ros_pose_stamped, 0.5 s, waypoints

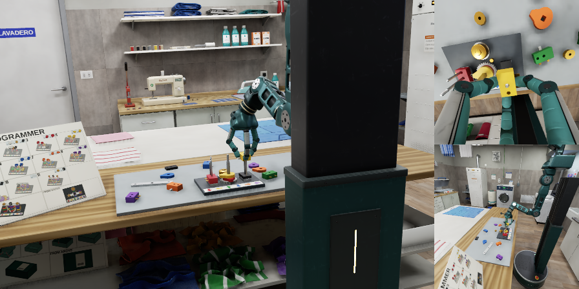R 406 80 120, 2 2 -100, -57 -82 -2, 31, tips 0 -24 152, 21 12 152, -20 12 152. Base. Camera -853 415 473, 96 -18 -23, -20 -98 -5
pose: {position: {x: 0.4061, y: 0.0804, z: 0.1197}, orientation: {x: -0.954, y: 0.300, z: -0.008, w: 0.010}}
gripper: {position: 0.0311}
thumb: {thumb_x: 0.0000, thumb_y: -0.0238, thumb_z: 0.1518}
index: {index_x: 0.0212, index_y: 0.0122, index_z: 0.1515}
middle: {middle_x: -0.0202, middle_y: 0.0117, middle_z: 0.1516}
base: {forward: 0.0000, left: 0.0000, turn_left: 0.000}

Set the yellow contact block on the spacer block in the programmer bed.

pose: {position: {x: 0.4063, y: 0.0806, z: 0.0700}, orientation: {x: -0.954, y: 0.300, z: -0.008, w: 0.011}}
gripper: {position: 0.0157}
thumb: {thumb_x: 0.0000, thumb_y: -0.0167, thumb_z: 0.1488}
index: {index_x: 0.0112, index_y: 0.0032, index_z: 0.1465}
middle: {middle_x: -0.0132, middle_y: 0.0077, middle_z: 0.1486}
